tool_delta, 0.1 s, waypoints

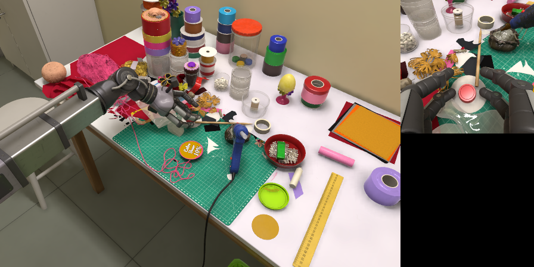R -13 697 721, 79 60 12, 15 0 -99, 39, tips 18 -27 147, 18 27 147, -18 27 147, -18 -27 147. Camera 729, 1 74 67, 100 -2 0

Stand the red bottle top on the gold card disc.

R501500499500500500488t500506500i500495500m500495500r500505500
